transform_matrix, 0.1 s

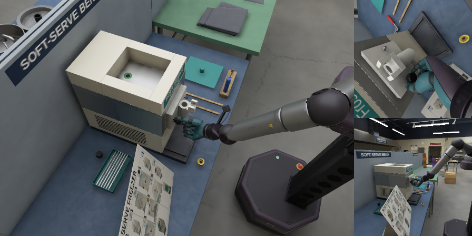R 653 282 255, 100 8 -1, 2 -33 -94, 20, tips 17 22 124, 15 70 125, 6 45 71, -10 42 62, -21 41 56. Base. Camera 443 847 1188, 20 -51 -83, -90 -43 4
matrix: 0.081 0.020 0.997 0.653 -0.939 -0.333 0.083 0.282 0.334 -0.943 -0.008 0.255; gripper: 0.020; thumb: 0.017 0.022 0.124; index: 0.015 0.070 0.125; middle: 0.006 0.045 0.071; ring: -0.010 0.042 0.062; little: -0.021 0.041 0.056
base: 0.000 0.000 0.000

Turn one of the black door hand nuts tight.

matrix: 0.081 0.021 0.996 0.654 -0.940 -0.331 0.084 0.282 0.332 -0.943 -0.007 0.254; gripper: 0.019; thumb: 0.002 0.024 0.124; index: 0.028 0.068 0.125; middle: 0.006 0.045 0.070; ring: -0.010 0.041 0.061; little: -0.021 0.041 0.055
